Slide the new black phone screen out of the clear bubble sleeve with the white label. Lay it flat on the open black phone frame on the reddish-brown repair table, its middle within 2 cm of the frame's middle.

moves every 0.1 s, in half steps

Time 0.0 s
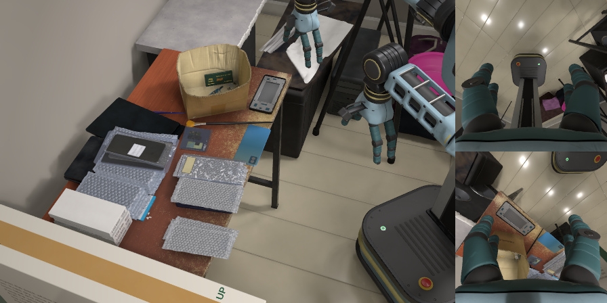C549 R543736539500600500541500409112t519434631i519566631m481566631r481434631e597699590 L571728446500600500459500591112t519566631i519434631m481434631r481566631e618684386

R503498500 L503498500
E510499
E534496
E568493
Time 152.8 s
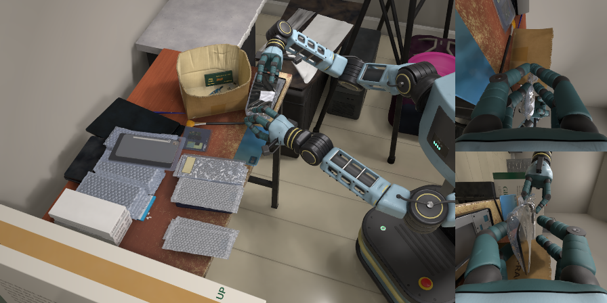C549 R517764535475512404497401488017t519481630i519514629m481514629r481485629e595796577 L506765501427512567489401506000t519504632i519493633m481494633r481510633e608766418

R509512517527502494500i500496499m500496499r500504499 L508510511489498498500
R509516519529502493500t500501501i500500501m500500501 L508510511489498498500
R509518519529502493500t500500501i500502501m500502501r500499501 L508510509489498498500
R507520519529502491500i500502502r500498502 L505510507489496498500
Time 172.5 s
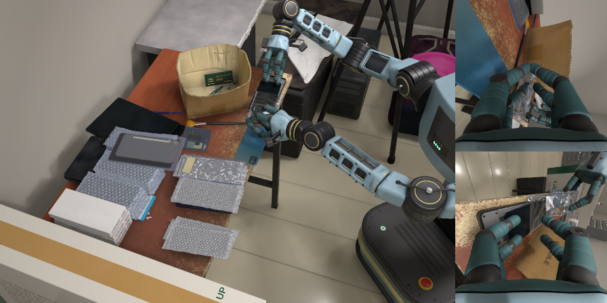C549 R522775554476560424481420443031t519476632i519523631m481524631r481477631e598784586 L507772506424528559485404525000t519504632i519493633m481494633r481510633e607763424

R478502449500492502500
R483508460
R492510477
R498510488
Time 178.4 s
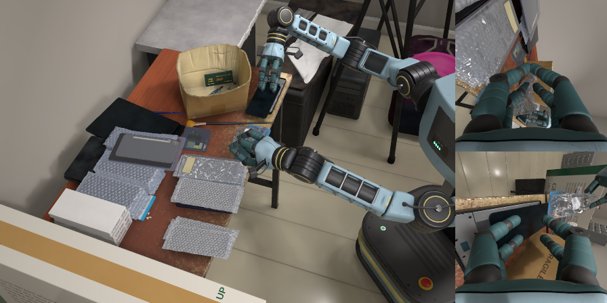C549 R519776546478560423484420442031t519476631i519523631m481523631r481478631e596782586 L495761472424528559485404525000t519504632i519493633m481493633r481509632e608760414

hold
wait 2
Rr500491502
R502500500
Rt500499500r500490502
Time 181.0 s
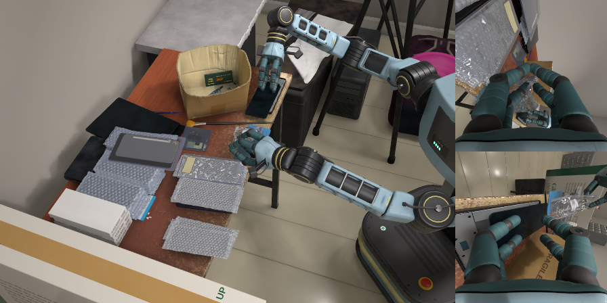C549 R519776546478560423484420442031t518476631i519523631m481523631r481476631e596782586 L495761472424528559485404525000t519504632i519493633m481492634r481509632e608760414

hold
hold
hold
hold
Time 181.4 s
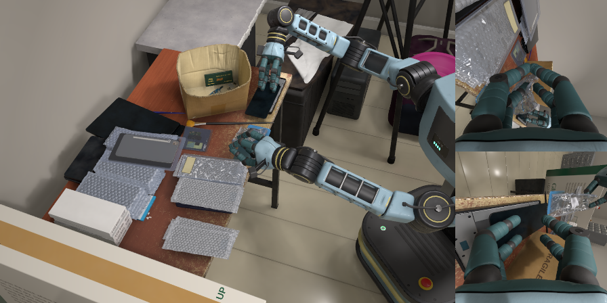C549 R519776546478560423484420442031t518476631i519523631m481523631r481476631e596782586 L495761472424528559485404525000t519504632i519493633m481492634r481509632e608760414

hold
hold
hold
hold
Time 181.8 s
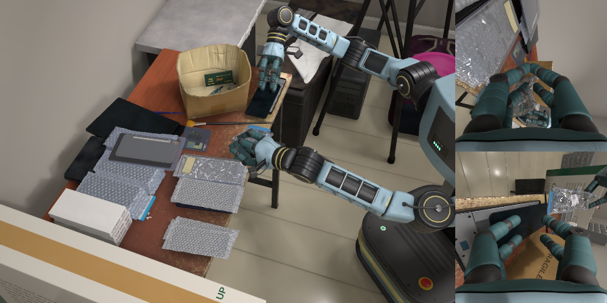C549 R519776546478560423484420442031t518476631i519523631m481523631r481476631e596782586 L495761472424528559485404525000t519504632i519493633m481492634r481509632e608760414

Rt500500499r500493501
hold
hold
Rt500500501
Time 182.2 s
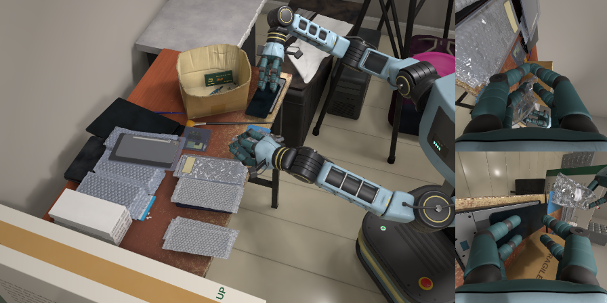C549 R519776546478560423484420442031t518476630i519523631m481523631r481476631e596782586 L495761472424528559485404525000t519504632i519493633m481492634r481509632e608760414

Rt500500501
hold
hold
hold
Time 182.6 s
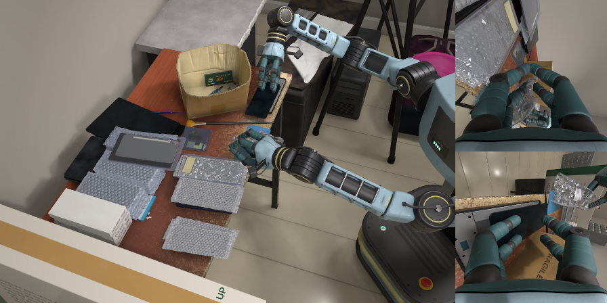C549 R519776546478560423484420442031t518477631i519523631m481523631r481476631e596782586 L495761472424528559485404525000t519504632i519493633m481492634r481509632e608760414

R504492497498510488500t500505500i500495500m500495500r500502501
R503486495496522476500r500504500
R503482495495530466500t500505500m500495500r500505500
R503480495494532464500t500505500i500495500m500495500r500506499 L504498499
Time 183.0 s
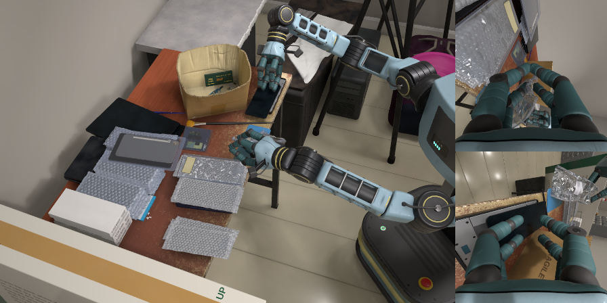C549 R519775545477561424470422445022t518481631i519519631m481519631r481479631e596781586 L495761472424528559485404525000t519504632i519493633m481492634r481509632e608760413

R501484496492532465500t500505500i500495500m500495500r500506500
R501486494492532465500r500505500
R499490492490532465500t500503499i500495499m500495499r500505499
R499492492490532465500t500508497i500488496m500487495r500512495
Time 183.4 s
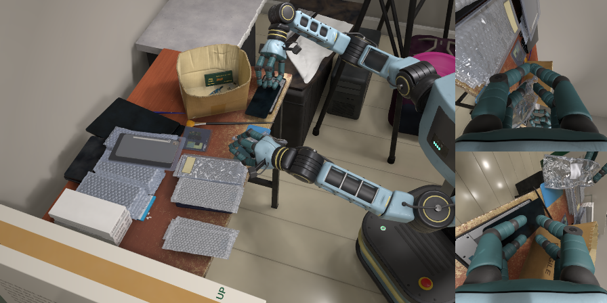C549 R518773545476563426448427455013t518486631i519515631m481515631r481484631e596779587 L495761472424528559485404525000t519504632i519493633m481492634r481509632e608760414

R497492492491532467500t500499500i500500501m500501500r500501500
R497492492491532467500t500498501i500502501m500503501
R497494492491532467500i500505502
R495494493488532465500
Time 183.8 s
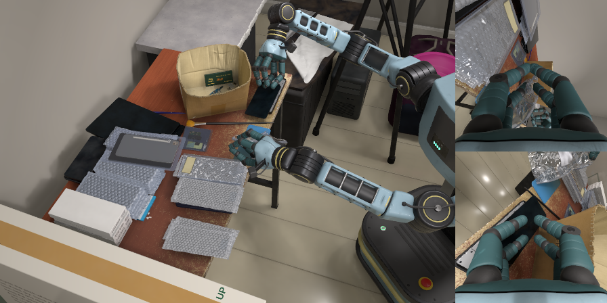C549 R517772544475564427425440473010t518487631i519513631m481513631r481487631e596777587 L495761472424528559485404525000t519504632i519493633m481492634r481509632e608760414

R495494493488532465500
R495494493488532465500
R495494493489532467500
R495494495489532467500
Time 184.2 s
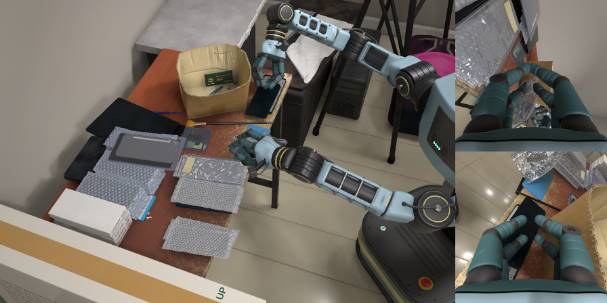C549 R516771543475564427412453489011t518486631i519513631m481514631r481486631e596775588 L495761472424528559485404525000t519504632i519493633m481492634r481509632e608760414

R495496497489532467500
R495500497488532465500
R495504497488532465500
R495506497488534465500
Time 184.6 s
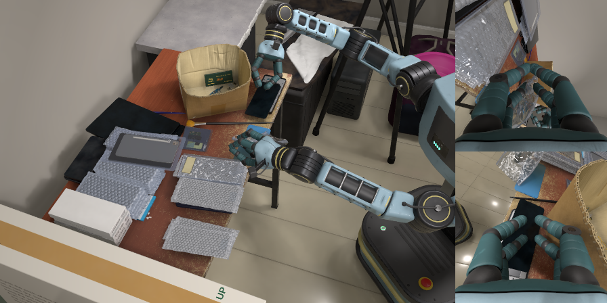C549 R515771542474564428405472509011t518486631i519513631m481514631r481486631e596773588 L495761472424528559485404525000t519504632i519493633m481492634r481509632e608760414

R496510499487534468500
R496512501487532468500
R496518501490526473500e505498503
R496520501492520477500
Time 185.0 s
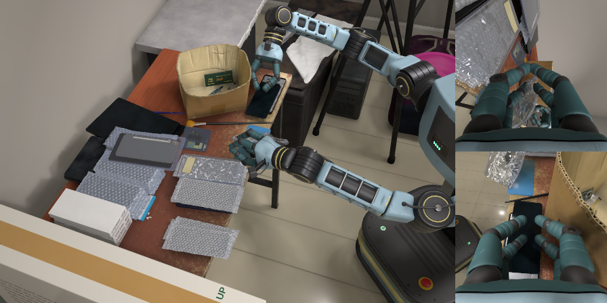C549 R514773542473564428405494530011t518486631i519513631m481514631r481486631e596773588 L495761472424528559485404525000t519504632i519493633m481492634r481509632e608760414

R498522500496512486500
R502518500i500501500
hold
R504504499500502500500
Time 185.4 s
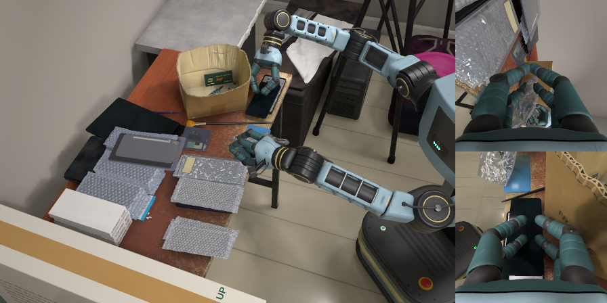C549 R513777542473564428406501535012t518486631i519514631m481514631r481486631e597774588 L495761472424528559485404525000t519504632i519493633m481492634r481509632e608760414

hold
hold
hold
hold
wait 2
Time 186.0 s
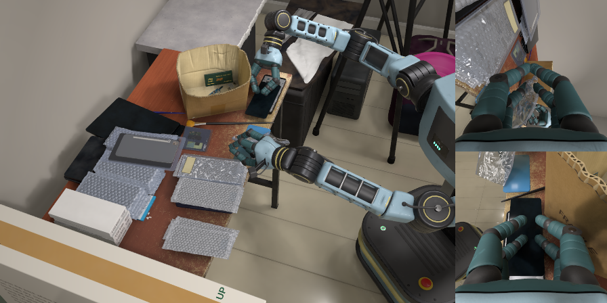C549 R513777542473564429407500536012t518486631i519514631m481514631r481486631e597775588 L495761472424528559485404525000t519504632i519493633m481492634r481509632e608760414

hold
hold
hold
hold
R502500500
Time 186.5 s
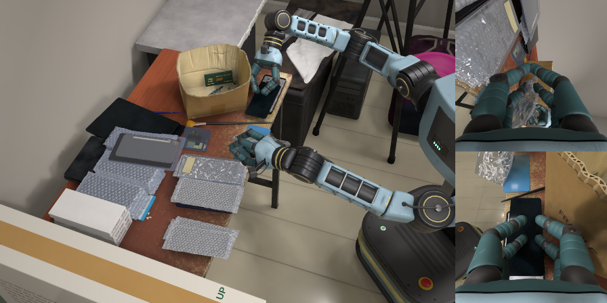C549 R513777542473564429407500536012t518486631i519514631m481514631r481486631e597775588 L495761472424528559485404525000t519504632i519493633m481492634r481509632e608760414

Rm500501500
hold
hold
hold
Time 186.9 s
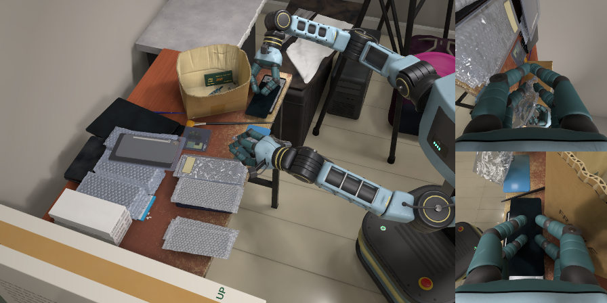C549 R513777542473564429407501536012t518486631i519514631m481514631r481486631e597775588 L495761472424528559485404525000t519504632i519493633m481492634r481509632e608760414

hold
Rm500501501
hold
hold
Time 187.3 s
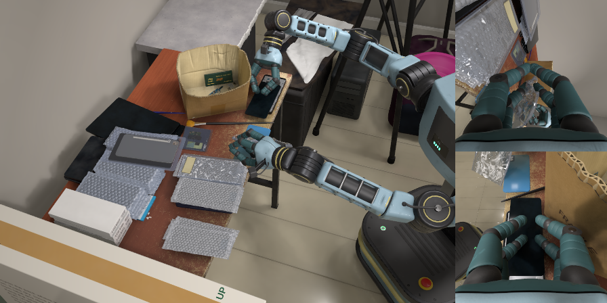C549 R513777542473564429407500536012t518486631i519514631m481514631r481486631e597775588 L495761472424528559485404525000t519504632i519493633m481492634r481509632e608760414

R502500502500498500500
R505500505
R506500509
R508500513
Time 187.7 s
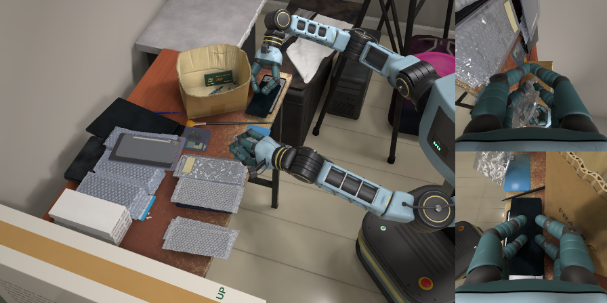C549 R514777543473564428406500535012t518486631i519514631m481514631r481486631e597775588 L495761472424528559485404525000t519504632i519493633m481492634r481509632e608760414

R508500515
R509500517
R509502517
R511502516
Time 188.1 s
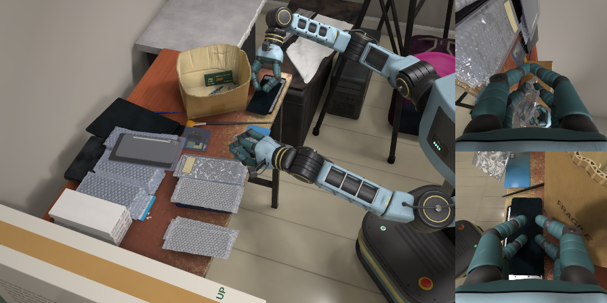C549 R515777546473564428407500535012t518486631i519514631m481514631r481486631e597776588 L495761472424528559485404525000t519504632i519493633m481492634r481509632e608760414

R512500514m500501500
R512500514
R512502512
R512502512
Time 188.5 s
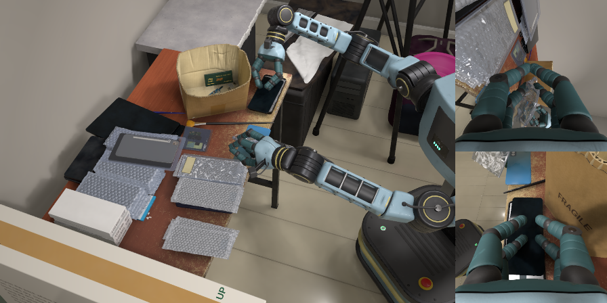C549 R516777548473564428407500535012t518486631i519514631m481515631r481486631e598778588 L495761472424528559485404525000t519504632i519493633m481492634r481509632e608760414

R512500510
R511500508500500500500
R509500507m500499500
hold
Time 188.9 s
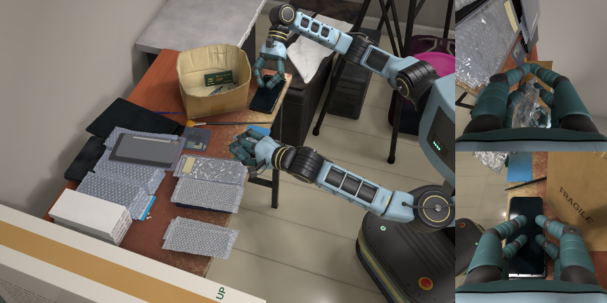C549 R517777550473564428407500536012t518486631i519514631m481515631r481486631e599780588 L495761472424528559485404525000t519504632i519493633m481492634r481509632e608760414

R504498501
hold
hold
hold
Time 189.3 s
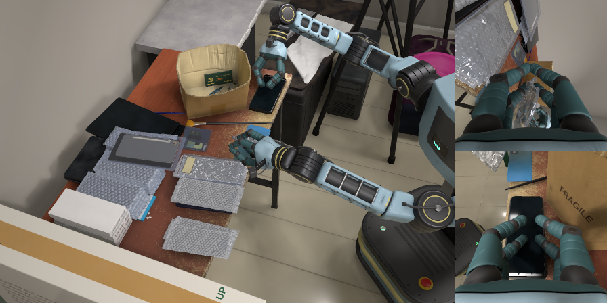C549 R518777550473564428407500536012t518486631i519514631m481514631r481486631e599780588 L495761472424528559485404525000t519504632i519493633m481492634r481509632e608760414

R502500500
hold
hold
R504500499
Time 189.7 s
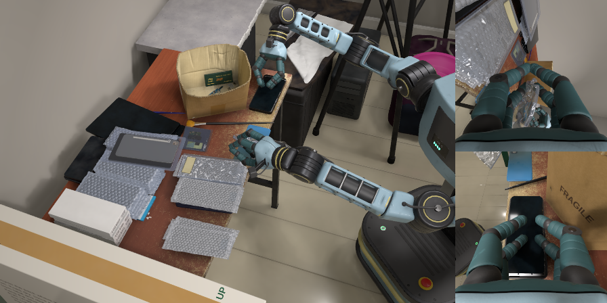C549 R518777550473564428407500535012t518486631i519514631m481514631r481486631e599780588 L495761472424528559485404525000t519504632i519493633m481492634r481509632e608760414

hold
R504502499
hold
hold
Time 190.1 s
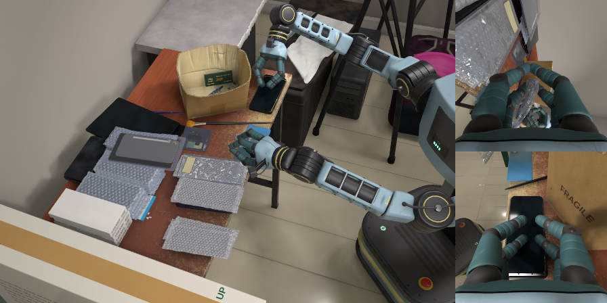C549 R518777550473564428407500536012t518486631i519514631m481514631r481486631e599780588 L495761472424528559485404525000t519504632i519493633m481493634r481509632e608760414

R502500500
hold
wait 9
R502500502
R505500503502500500500
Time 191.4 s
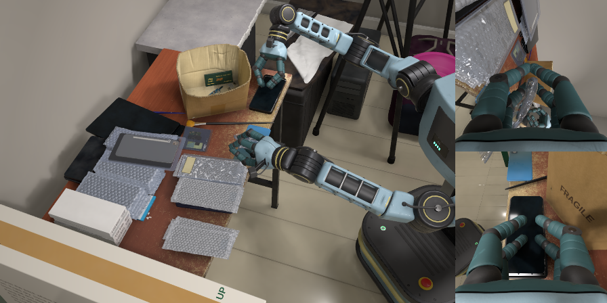C549 R518777550473564428407500535012t518486631i519514631m481514631r481486631e599780588 L495761472424528559485404525000t519504632i519493633m481493634r481509632e608760414

R505500505m500500499
hold
R505500503
R505500503
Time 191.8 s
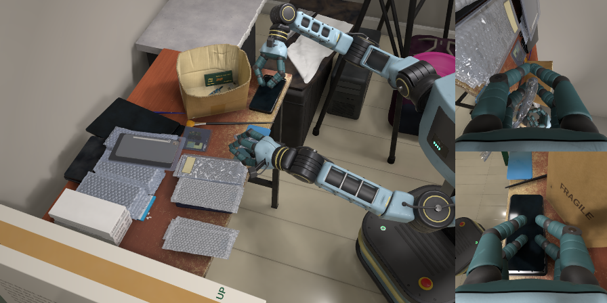C549 R518777551473565429407500536012t518486631i519514631m481514630r481486631e599780588 L495761472424528559485404525000t519504632i519493633m481493634r481509632e608760414

R505500503m500500501
hold
R502498502
hold
hold
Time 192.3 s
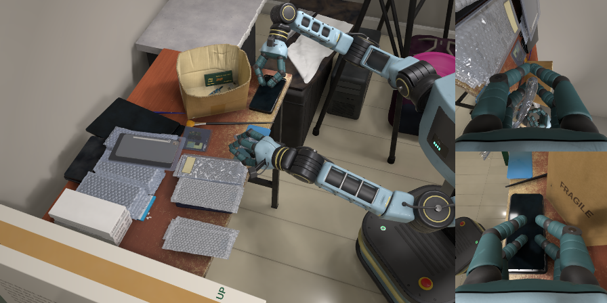C549 R518777552473565429407500535012t518486631i519514631m481514631r481486631e599780588 L495761472424528559485404525000t519504632i519493633m481493634r481509632e608760414

hold
hold
Rm500501500
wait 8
Rr500500501
hold
hold
R502500500
hold
Rr500499500
hold
hold
hold
Rr500499499
hold
hold
hold
Rr500501500
hold
hold
hold
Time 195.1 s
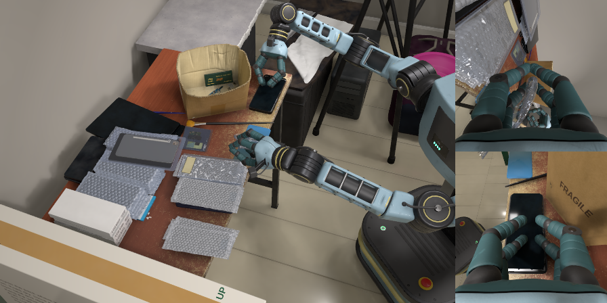C549 R518777552473565429406500535012t518486631i519514631m481514631r481486631e599780588 L495761472424528559485404525000t519504632i519493633m481493633r481509632e608760414

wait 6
Rm500500501
hold
hold
hold
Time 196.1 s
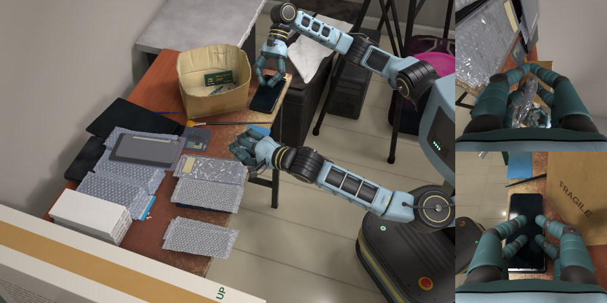C549 R518777552473565429407500535012t518486631i519514631m481514631r481486631e599780588 L495761472424528559485404525000t519504632i519493633m481493633r481509632e608760414

hold
hold
hold
Rm500500499
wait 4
Rr500500501
hold
Rm500500501
Rr500499501
hold
hold
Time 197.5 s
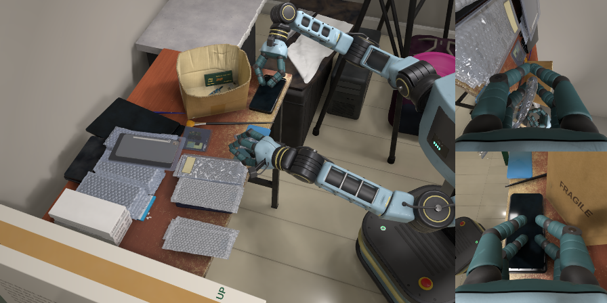C549 R518777552473565429407500536012t518486631i519514631m481514631r481487631e599780588 L495761472424528559485404525000t519504632i519493633m481493633r481509632e608760414

hold
hold
Rm500501500r500498500
R502496498
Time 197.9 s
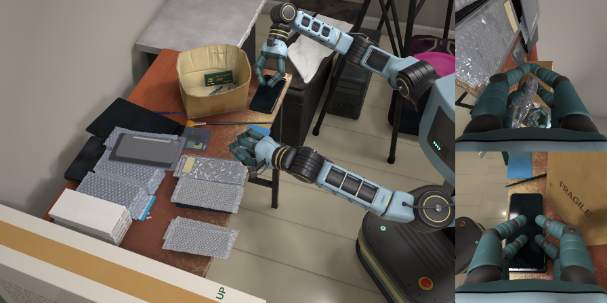C549 R518777552473565429407500536012t518486631i519514631m481514631r481486631e599780588 L495761472424528559485404525000t519504632i519493633m481493633r481509632e608760414

R504480501498500500500
R506458501496500503500t500494500i500505500m500507500r500493500
R512442498495500505500t500482500i500517500m500518500r500483500
R516438489493498509500t500479500i500521500m500520500r500480500
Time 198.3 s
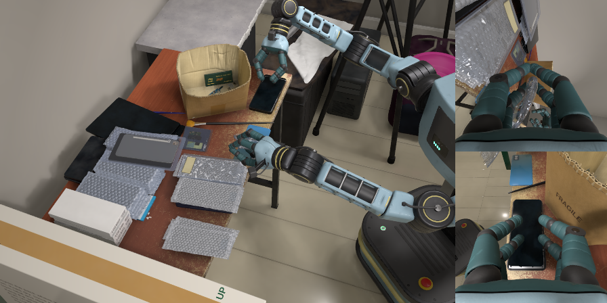C549 R519771552472563427407500536031t518475631i519523631m481524632r481476632e599779588 L495761472424528559485404525000t519504632i519493633m481493633r481510633e608760414

R522440474495494519500
R526446457495488529500 L504498497
R528454445498484537500 L505494491500500498500
R529462439498482541500i500501500 L503488481499498496500
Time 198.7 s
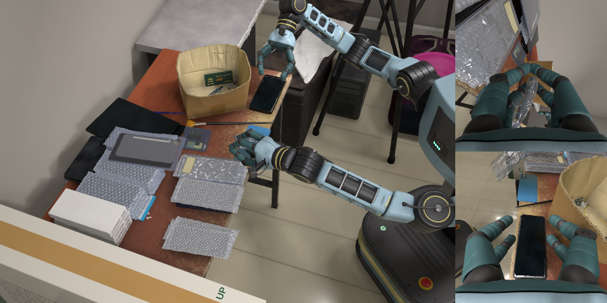C549 R523762545467556424406485530055t518464631i519535631m481535631r481465631e599781587 L495761472425528559484405526000t519504632i519493633m481493633r481510633e608760413

R528470435501484544500 L502484475499498494500
R526478435501484544500 L502482473501496492500
R522486434501486544500e512538488 L502484473501496492500
R517492432501488544500 L502482473501496492500
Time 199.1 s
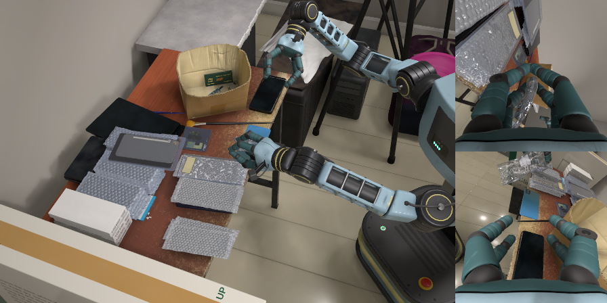C549 R526759534460548422411461521055t518464631i519535631m481535631r481464631e600787585 L495758467425532558480405525000t519504632i519493633m481493633r481510633e608758413

R513498429503490546500 L502482473499498494500
R510500425503492546500 L502482473499498494500
R508500424505492546500 L502484473499498494500
R506500422505494546500 L502482473501496492500
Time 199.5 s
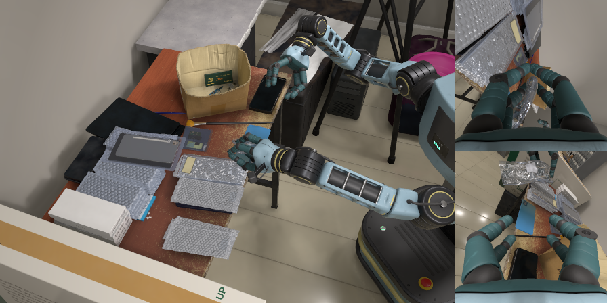C549 R527759522452538421423438516055t518464631i519535631m481535631r481464631e602794582 L494756463425535557476406525000t519504632i519493633m481493633r481510633e608755413

R504502422507496545500 L504482473501496492500
R501502421507498545500 L504482473501496492500
R502502423509500545500 L502482473499496494500
R500504423509502545500 L502484473499496494500
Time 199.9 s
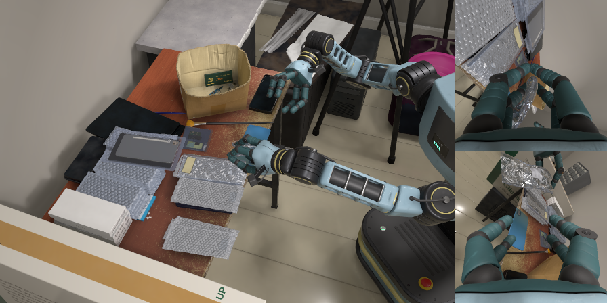C549 R527759510445530422439421512055t518464631i519535631m481535631r481464631e602798580 L494753459426538555471407524000t519504632i519493633m481493633r481510633e608752413

R500504427509504545500 L502484473499496494500
R499506429509504545500 L502484475499496494500
R499508431511506545500 L503488481
R499510433511508545500
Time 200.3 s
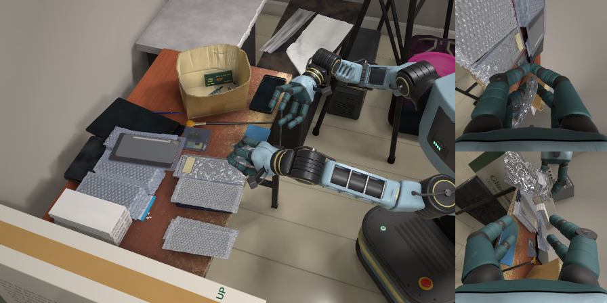C549 R526760497436518425465407508055t518464631i519535631m481535631r481464631e603800579 L494751455426541554468409524000t519504632i519493633m481493633r481510633e608748416

R500512435511510545500
R498514438511510545500
R498516439511512543500
R497518444511514541500e490534463
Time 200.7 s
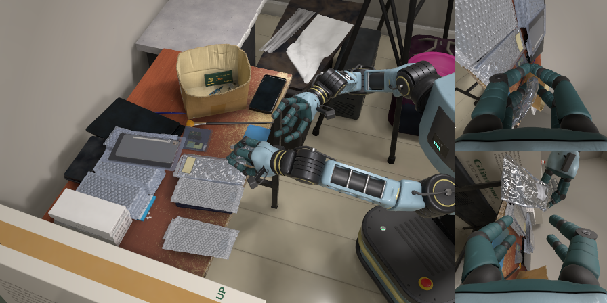C549 R525762486428505431490401503055t518464631i519535631m481535631r481464631e602803576 L494751455426541553467409524000t519504632i519493633m481493633r481510633e608748416

R500512460509510529500e493528471
Re495514485
hold
R502500498
hold
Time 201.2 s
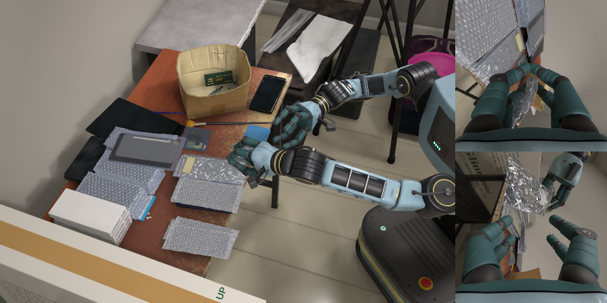C549 R525763482426500433500400500055t518464631i519535631m481535631r481464631e601806572 L494751455426541553467409524000t519504632i519493633m481493633r481510633e608748416

hold
R502498500
hold
hold
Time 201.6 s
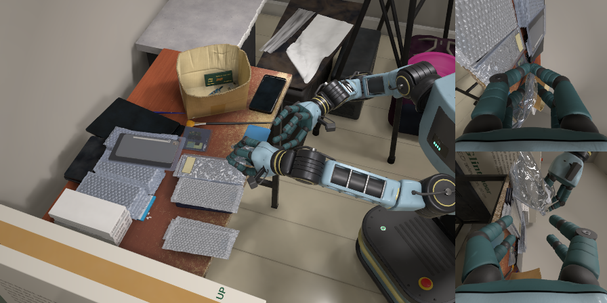C549 R525763482426500433500400500055t518464631i519535631m481535631r481464631e601806572 L494751455426541553467409524000t519504632i519493633m481493633r481509633e608748416

L506498499
hold
hold
L506500499
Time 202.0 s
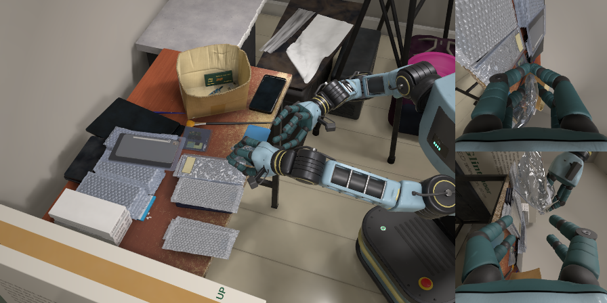C549 R525763482426500433500400500055t518464631i519535631m481535631r481464631e601806572 L494751454426541553467409524000t519504632i519493633m481493633r481509633e609748416

hold
hold
hold
hold
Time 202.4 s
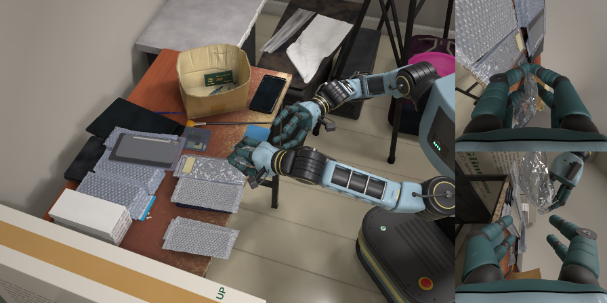C549 R525763482426500433500400500055t518464631i519535631m481535631r481464631e601806572 L494751455426541553467409524000t519504632i519493633m481493633r481509632e608748415

hold
hold
hold
hold
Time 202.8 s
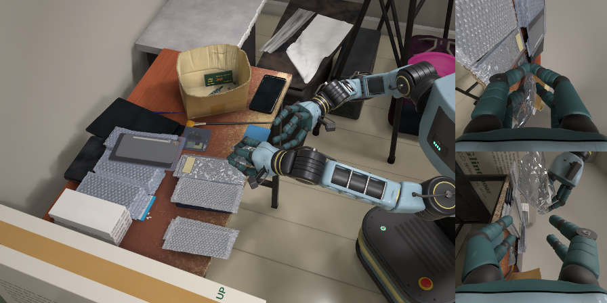C549 R525763482426500433500400500055t518464631i519535631m481535631r481464631e601806572 L494751455426541553467409524000t519504632i519493633m481493633r481509633e608749415

hold
hold
hold
hold
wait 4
